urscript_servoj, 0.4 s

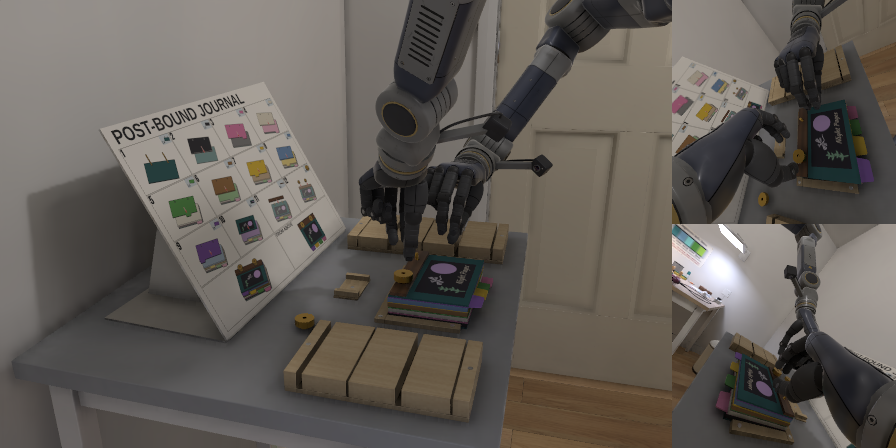R joints 55 75 -135 89 23 45 33, 398 -56 85, 12 69 -71, 13 70 70, 13, tips 15 33 124, 24 61 125, 6 61 126, -10 40 66, -21 39 60. L joints 21 110 -140 100 -26 3 133, 448 35 97, 0 -1 -100, -43 90 -1, 41, tips 15 -19 124, 24 -75 125, 7 -75 126, -10 -40 66, -21 -39 59. Torso joints 600. Base. Camera 281 813 414, 30 -89 -34, -95 -31 -3
servoj([0.9601, 1.3082, -2.3582, 1.5504, 0.3935, 0.7828, 0.5741]) # right
rq_move(220) # right
set_thumb([0.015, 0.033, 0.124]) # right
set_index([0.024, 0.061, 0.125]) # right
set_middle([0.006, 0.061, 0.126]) # right
set_ring([-0.010, 0.040, 0.066]) # right
set_little([-0.021, 0.039, 0.060]) # right
servoj([0.3628, 1.9242, -2.4392, 1.7488, -0.4603, 0.0569, 2.3221]) # left
rq_move(147) # left
set_thumb([0.015, -0.019, 0.124]) # left
set_index([0.024, -0.075, 0.125]) # left
set_middle([0.007, -0.075, 0.126]) # left
set_ring([-0.010, -0.040, 0.066]) # left
set_little([-0.021, -0.039, 0.059]) # left
set_torso([0.600])
set_base([0.000, 0.000, 0.0000])

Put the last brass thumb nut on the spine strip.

servoj([0.9605, 1.3072, -2.3590, 1.5485, 0.3931, 0.7848, 0.5738]) # right
set_ring([-0.010, 0.041, 0.065]) # right
set_little([-0.020, 0.039, 0.060]) # right
servoj([0.6807, 1.7500, -2.2726, 1.8722, -0.5096, -0.1056, 2.2366]) # left
rq_move(181) # left
set_thumb([0.015, -0.025, 0.124]) # left
set_index([0.024, -0.067, 0.125]) # left
set_middle([0.007, -0.068, 0.125]) # left
